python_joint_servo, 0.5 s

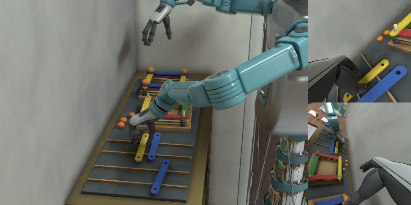R joints 81 50 -59 96 88 -74 -7, 524 -211 282, 1 0 -100, 64 77 0, 96, tips 15 -12 123, 21 106 124, 4 106 125. L joints 78 42 -102 97 36 -55 77, 538 195 40, 0 0 -100, -100 1 0, 16, tips 16 -25 124, 15 -69 125, 6 -44 74. Torso joints 389. Base. Camera 317 1619 834, 11 -91 -41, -99 -12 -1
right.servo_j([1.409, 0.872, -1.033, 1.677, 1.530, -1.295, -0.127])
right.gripper.move(0.096)
right.move_thumb(0.015, -0.012, 0.123)
right.move_index(0.021, 0.106, 0.124)
right.move_middle(0.004, 0.106, 0.125)
left.servo_j([1.358, 0.725, -1.776, 1.688, 0.620, -0.958, 1.349])
left.gripper.move(0.016)
left.move_thumb(0.016, -0.025, 0.124)
left.move_index(0.015, -0.069, 0.125)
left.move_middle(0.006, -0.044, 0.074)
torso.move(0.389)
base.move(0.000, 0.000, 0.000)

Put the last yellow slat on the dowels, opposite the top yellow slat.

left.servo_j([1.341, 0.710, -1.775, 1.656, 0.610, -0.941, 1.348])
left.move_thumb(0.015, -0.024, 0.124)
left.move_index(0.015, -0.068, 0.125)
